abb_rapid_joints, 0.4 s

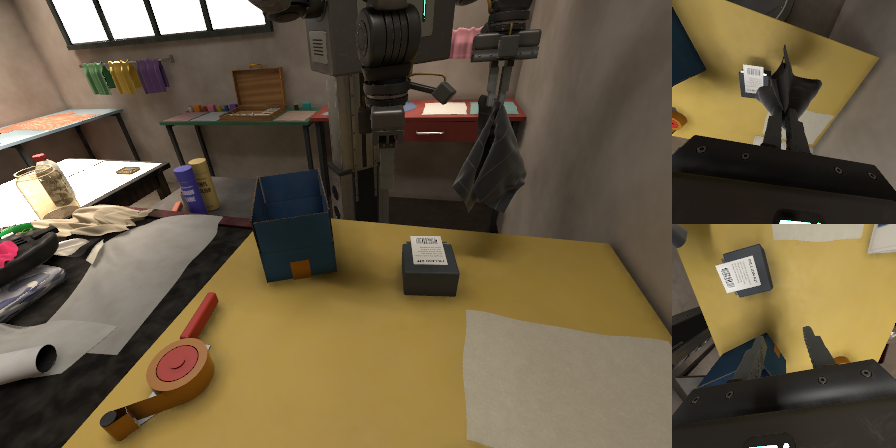R joints 105 32 -117 116 -68 4 -69, 470 -232 1132, 0 1 -100, 87 -50 0, 52. L joints 111 12 -104 128 -68 2 -12, 408 66 1199, 11 -9 -99, 60 80 0, 8. Torso joints 945. Base. Camera 909 -500 1366, -79 29 -54, 40 91 -8
T_ROB_R: MoveAbsJ [105.0,32.4,-116.8,115.9,-67.6,3.6,-68.8], vmax, fine, tool0;
T_ROB_R: g_MoveTo 52.2;
T_ROB_L: MoveAbsJ [110.5,11.8,-104.5,127.8,-68.0,1.8,-11.6], vmax, fine, tool0;
T_ROB_L: g_MoveTo 7.9;
Set_torso [945.1];
Set_base [0.0,0.0,0.0];

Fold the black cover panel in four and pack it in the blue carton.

T_ROB_R: MoveAbsJ [105.0,32.7,-116.8,116.0,-67.5,3.6,-69.0], vmax, fine, tool0;
T_ROB_L: MoveAbsJ [110.5,11.4,-104.4,127.6,-68.1,1.9,-11.4], vmax, fine, tool0;
T_ROB_L: g_MoveTo 5.0;
Set_base [0.0,0.0,-2.3];
